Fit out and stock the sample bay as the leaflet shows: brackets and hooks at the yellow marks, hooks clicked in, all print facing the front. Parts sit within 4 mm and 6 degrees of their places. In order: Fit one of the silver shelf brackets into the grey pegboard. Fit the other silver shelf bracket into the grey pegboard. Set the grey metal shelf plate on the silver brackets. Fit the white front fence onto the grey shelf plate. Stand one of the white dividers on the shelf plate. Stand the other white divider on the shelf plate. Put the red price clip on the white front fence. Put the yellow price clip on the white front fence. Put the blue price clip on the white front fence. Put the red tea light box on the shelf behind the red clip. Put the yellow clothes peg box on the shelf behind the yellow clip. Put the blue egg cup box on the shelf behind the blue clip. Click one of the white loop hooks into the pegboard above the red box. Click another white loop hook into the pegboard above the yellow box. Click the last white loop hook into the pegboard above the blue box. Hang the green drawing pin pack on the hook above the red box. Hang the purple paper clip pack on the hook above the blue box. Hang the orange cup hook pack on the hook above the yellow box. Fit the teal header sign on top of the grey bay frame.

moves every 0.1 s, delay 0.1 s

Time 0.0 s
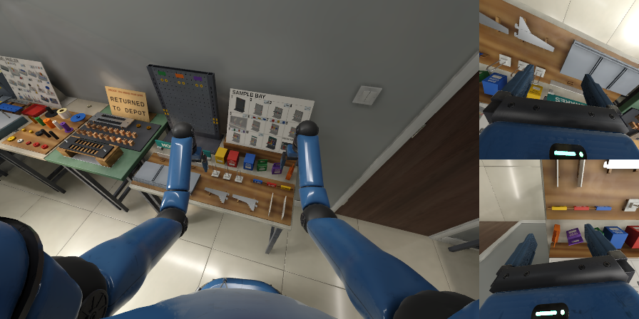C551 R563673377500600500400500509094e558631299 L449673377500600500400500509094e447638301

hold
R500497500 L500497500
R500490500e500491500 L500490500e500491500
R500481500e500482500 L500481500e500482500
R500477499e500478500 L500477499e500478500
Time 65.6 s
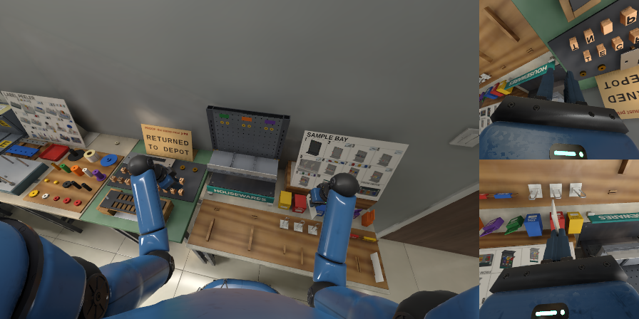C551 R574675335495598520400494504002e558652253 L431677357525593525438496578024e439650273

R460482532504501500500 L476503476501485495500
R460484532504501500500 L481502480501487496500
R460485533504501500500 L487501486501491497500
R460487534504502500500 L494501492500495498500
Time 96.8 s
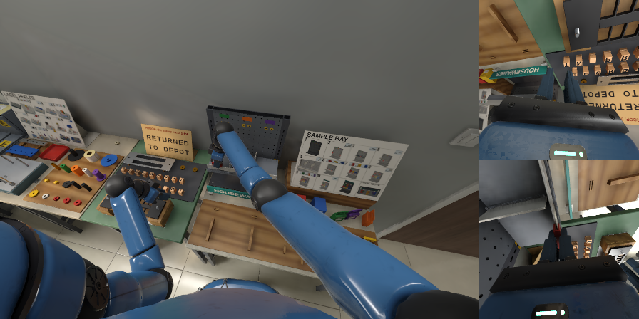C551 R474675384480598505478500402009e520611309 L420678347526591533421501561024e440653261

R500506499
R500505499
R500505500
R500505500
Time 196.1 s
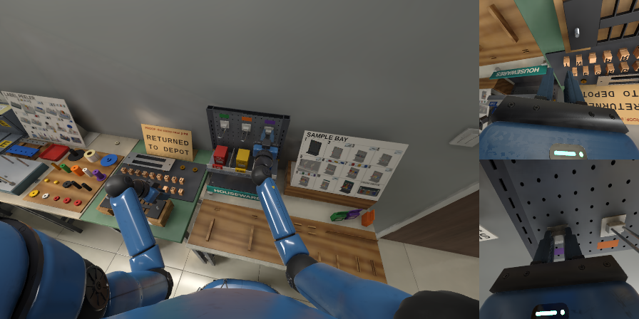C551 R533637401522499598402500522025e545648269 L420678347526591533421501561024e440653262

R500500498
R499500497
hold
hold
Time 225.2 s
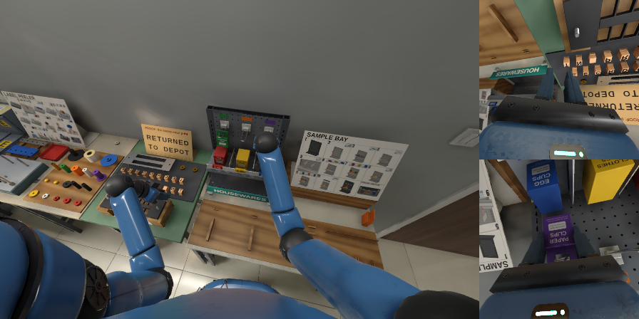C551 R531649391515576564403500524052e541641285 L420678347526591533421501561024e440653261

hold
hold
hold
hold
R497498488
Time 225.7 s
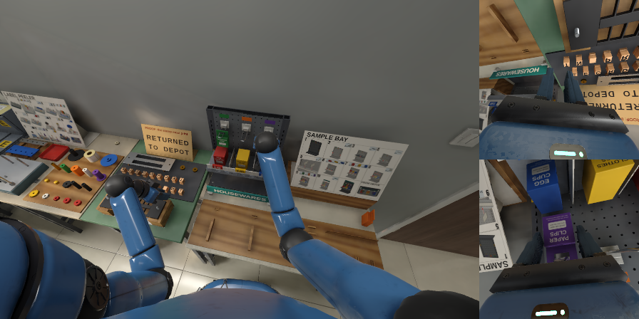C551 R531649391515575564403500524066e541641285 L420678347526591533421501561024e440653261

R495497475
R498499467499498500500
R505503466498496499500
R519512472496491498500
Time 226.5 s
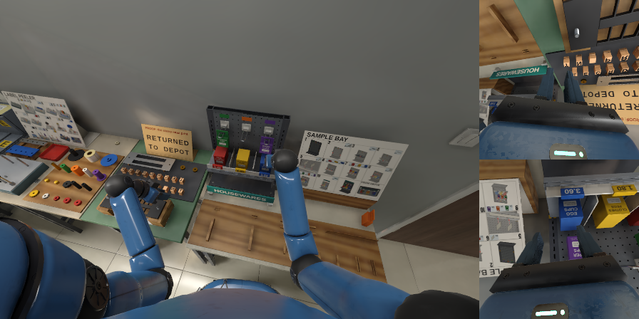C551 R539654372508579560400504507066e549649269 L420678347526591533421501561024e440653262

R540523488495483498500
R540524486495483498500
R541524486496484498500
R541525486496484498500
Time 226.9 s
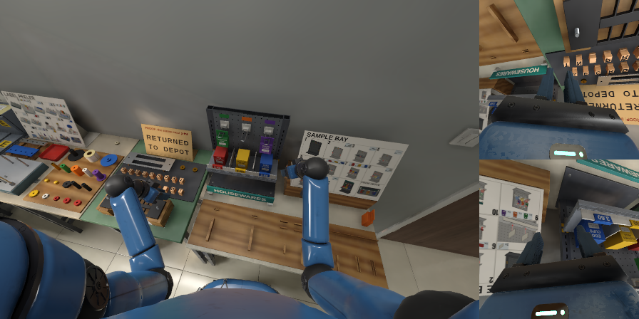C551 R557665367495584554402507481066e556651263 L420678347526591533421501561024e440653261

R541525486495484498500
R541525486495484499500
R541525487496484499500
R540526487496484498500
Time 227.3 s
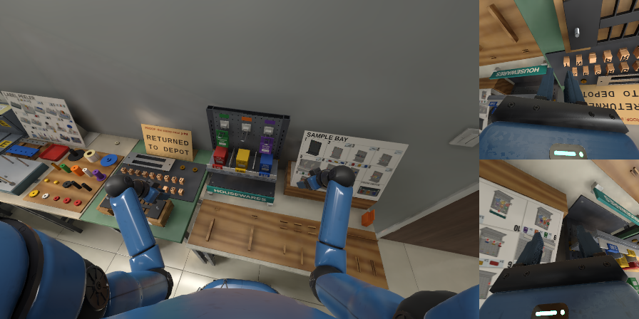C551 R577677359483588545411506454066e561650262 L420678347526591533421501561024e440653261

R540526487496484498500
R541525487497485498500
R542525487497485498500
R541525485497484499500
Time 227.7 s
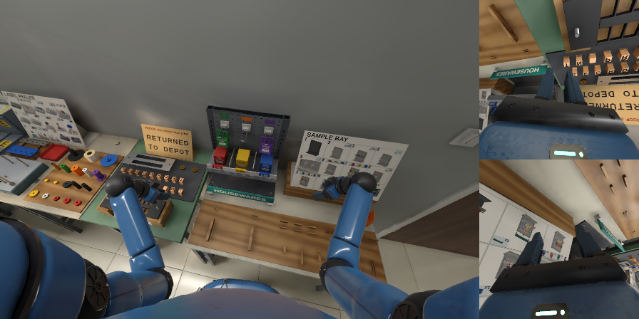C551 R595689354475590535425505434066e569648266 L420678347526591533421501561024e440653261

R540524483497484499500
R540522480497484499500
R538520479498484500500
R529515481499487501500
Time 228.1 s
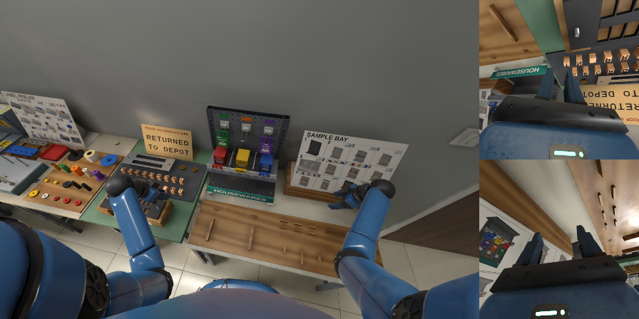C551 R613700346468592524444502417066e580644271 L420678347526591533421501561024e440653261

R520510485499491501500
R510505491499495500500
R503501497
hold
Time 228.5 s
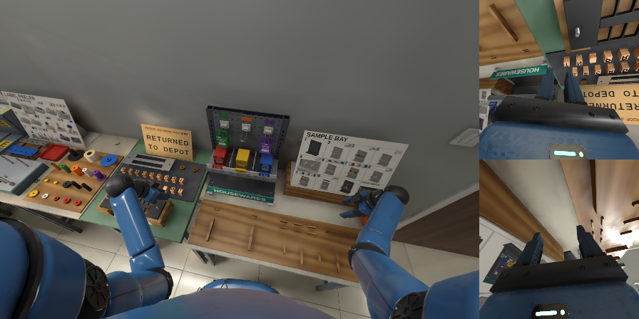C551 R622705339463591518457500410066e587640274 L420678347526591533421501561024e440653261

hold
hold
hold
B500497500
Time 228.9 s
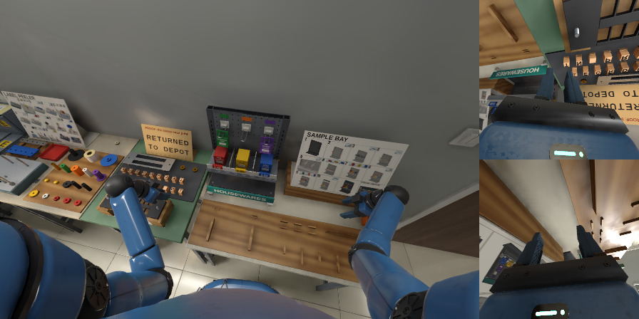C551 R623705339463591517457500410066e588640274 L420678347526591533421501561024e440653261

B499489500
B498478501
B497467502
B496459502
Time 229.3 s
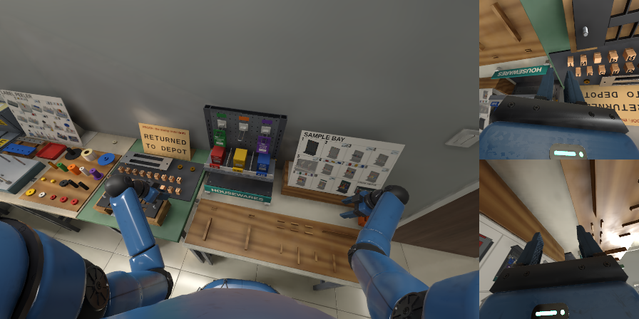C551 R624704339464592517457500410066e590640273 L421679347527591533421501561024e443653261

B495454502
B495453502
B496455503
B497460503
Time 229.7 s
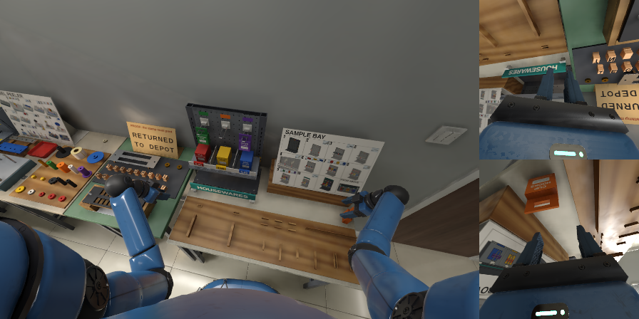C551 R622705339463591517457500410066e584640274 L419678347526591533421500561024e436653262

L497501501500500500500 B497467502
B498477501
B499488500
hold
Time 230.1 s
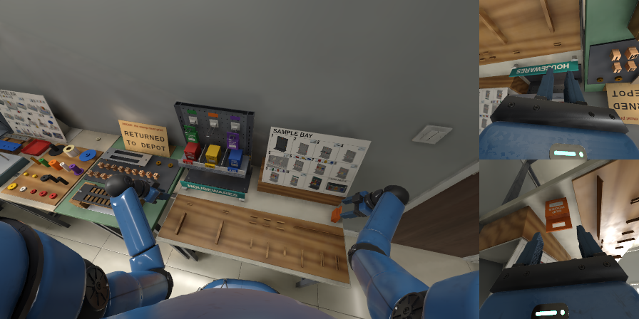C551 R622705339463591517457500410066e586640274 L420678347525591533421500561024e439653261

hold
hold
hold
hold
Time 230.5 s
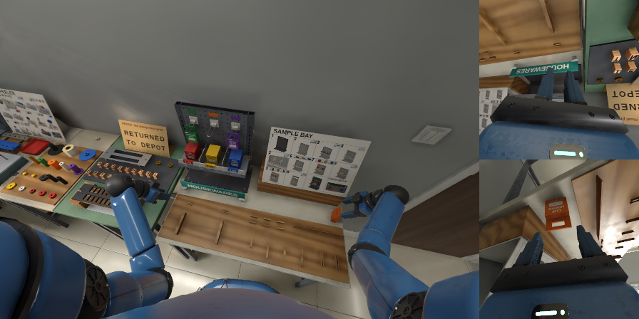C551 R623705339464592517457500410066e589640273 L420678347526591533421501561024e441653261

hold
hold
hold
hold
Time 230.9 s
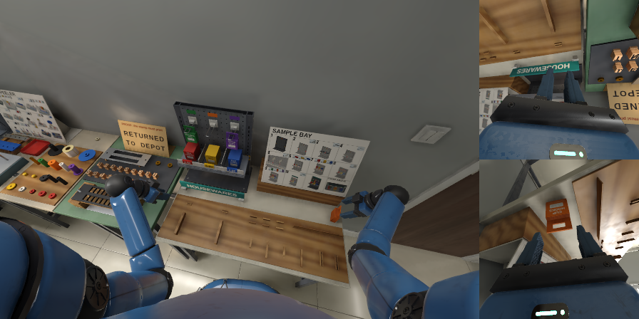C551 R622705339463591517457500410066e587640274 L420678347526591533421500561024e440653262

R499513499
R500527498
R501532498
R501530499
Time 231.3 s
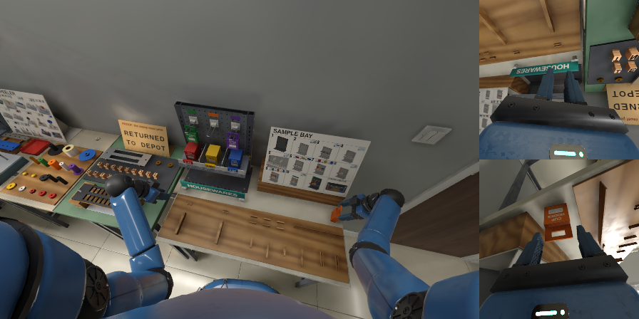C551 R623713339463591517457500410066e589639274 L420678347526591533421500561024e441653261

R500525499
R500518500
R500509500
hold
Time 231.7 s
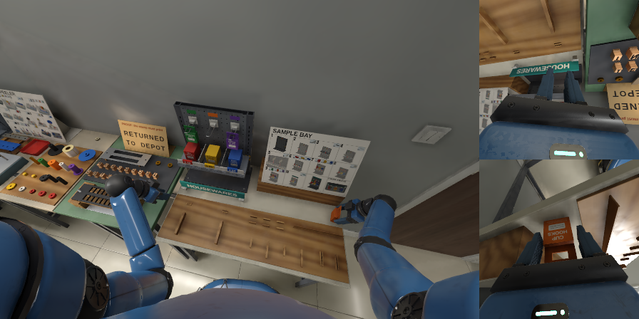C551 R622723339463591517457500410066e592636277 L420678347526591533421500561024e440653261

hold
hold
R500500500500500500460
R500500500500500500460
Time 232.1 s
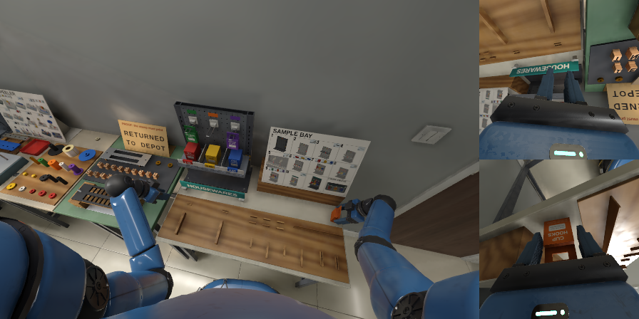C551 R622723339463591517457500410066e592636278 L420678347526591533421500561024e440653261

R500500500500500500460
hold
R500499500500500500460
R500499500500500500490
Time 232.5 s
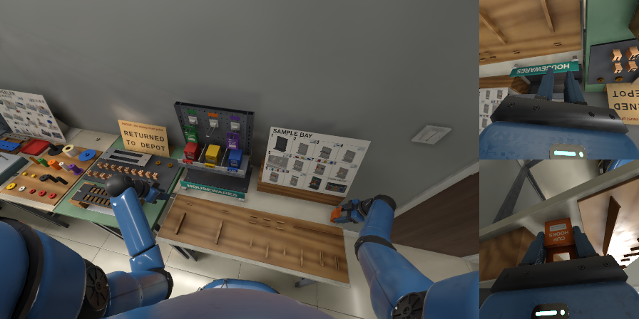C551 R622723339463591517457500410053e592636278 L420678347526591533421500561024e440653261

R500500500500500500490
R500500499500500500490
hold
hold
hold
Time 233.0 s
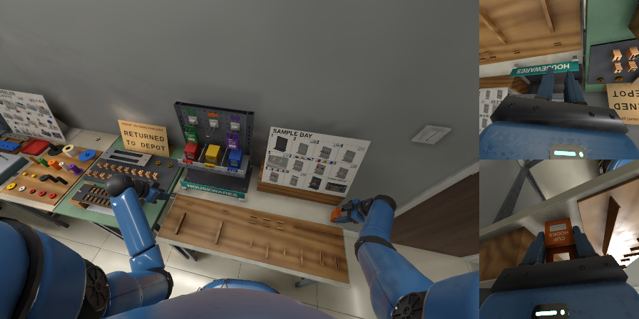C551 R622723339463591517457500410052e592636277 L420678347526591533421500561024e440653261

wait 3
R499488501
R495477502500501499500
R482473504498503498500
R466472506496506496500
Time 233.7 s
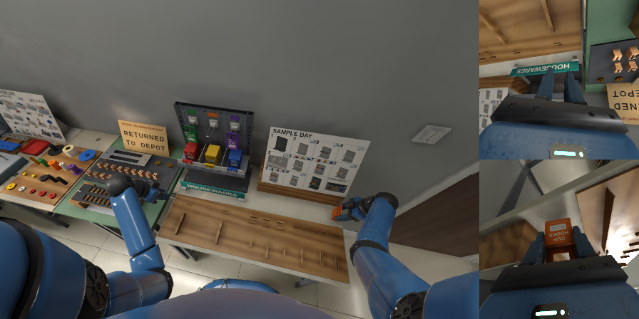C551 R621716339465592517456500410052e589639275 L420678347526591533421500561024e440653261

R457473507495508495500
R453476507495510495500
R452478506496511495500
R451479504497510495500
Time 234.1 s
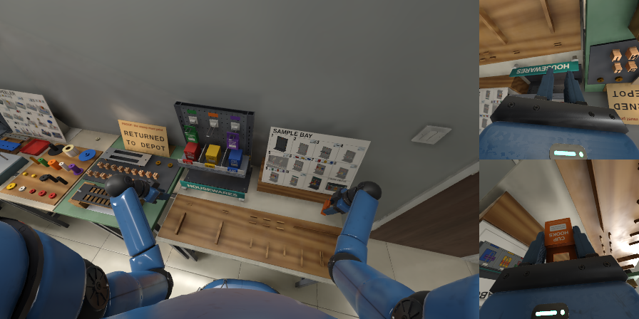C551 R605706342474595515446498416052e574646269 L420678347526591533421500561024e440653261

R452479503498510496500
R452477503499511496500
R452476503500511496500
R452476504501511497500
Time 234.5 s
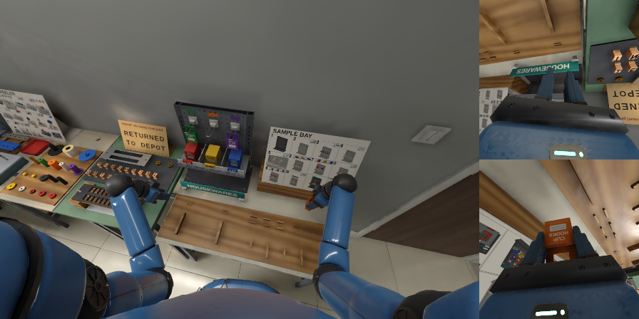C551 R581695344485598516431501428052e563650262 L420678347526591533421500561024e440653261

R452477504501511498500
R453476506502511498500
R453477507502511499500
R453478508502510500500
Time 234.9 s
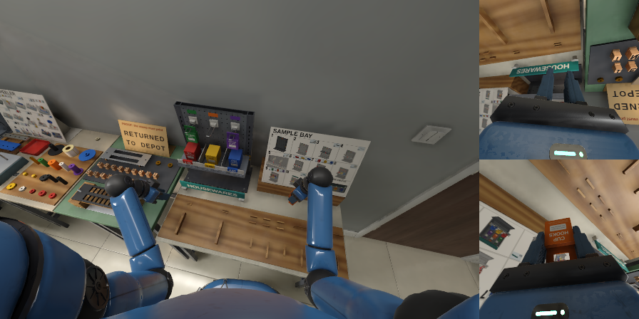C551 R561685347493598520420506441052e557651259 L420678347526591533421500561024e440653261

R452478509502510500500
R451479510503511500500
R451481512503511501500
R451482513503511502500
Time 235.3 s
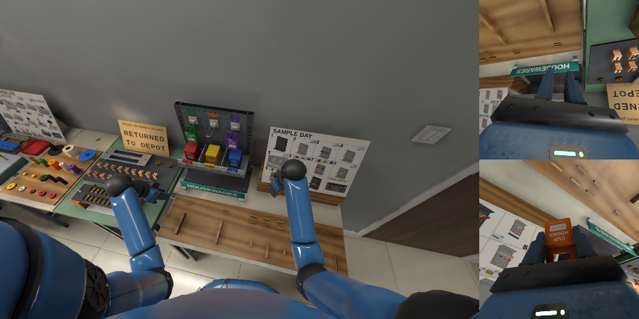C551 R539676351497597525411509455052e551650263 L420678347526591533421500561024e440653261

R452483515503511502500
R452484517503511502500
R452485519503511503500
R452486521503512503500
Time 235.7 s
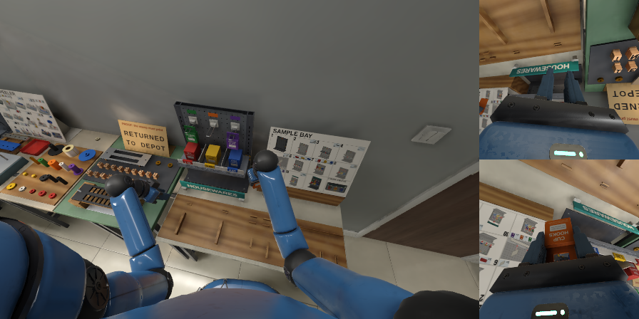C551 R518668359499596529405508471052e543647272 L420678347526591533421500561024e440653261

R453486523503512503500
R454486525503512502500
R455486526503512502500
R456485527503512502500
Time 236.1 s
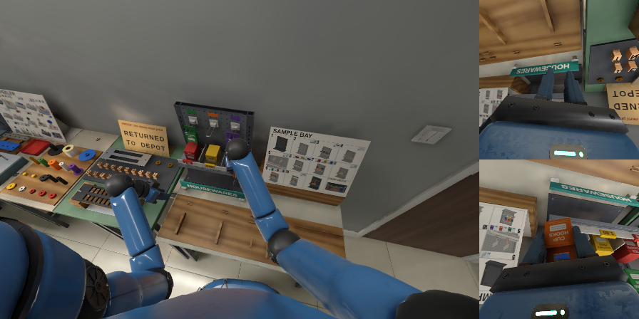C551 R497663370502594533401506490052e532639283 L420678347526591533421500561024e440653261

R458484527503512502500
R459482528503512502500
R459479527503512503500
R462478524504511503500
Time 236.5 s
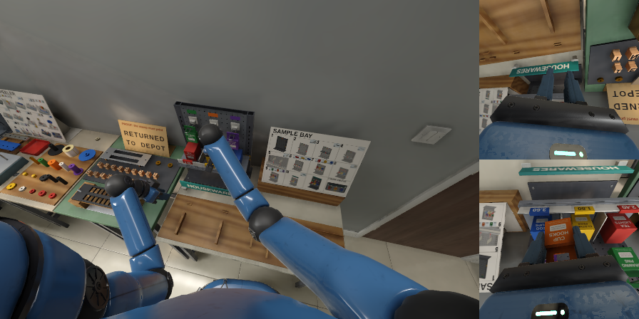C551 R479655382507593536401503509052e518626295 L420678347526591533421500561024e440653261

R472483517503508502500
R482488510502505501500
R490491506502504501500
R495494504
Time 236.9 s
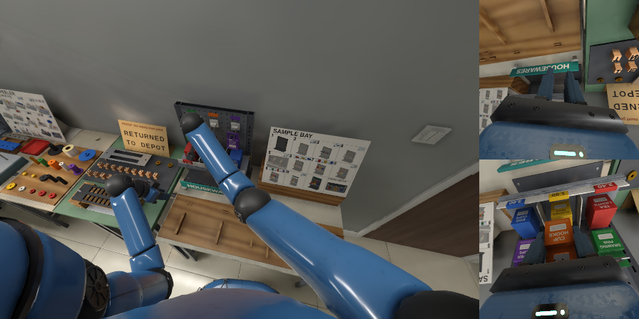C551 R467649389509592539402501521052e509611302 L420678347526591533421500561024e441653261

R497497502500501500500
R498498502
R499499501
R499499500501500500500
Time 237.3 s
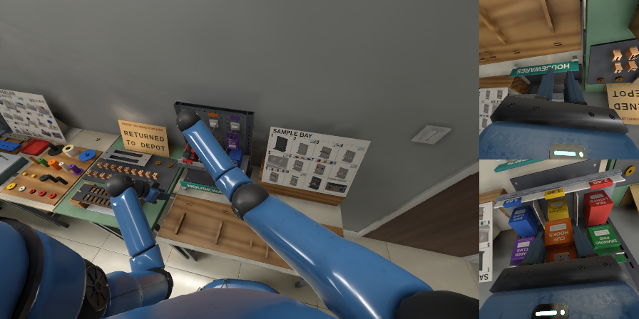C551 R466648390509592539403500523052e507608304 L420678347526591533421500561024e440653261

hold
hold
hold
hold
hold
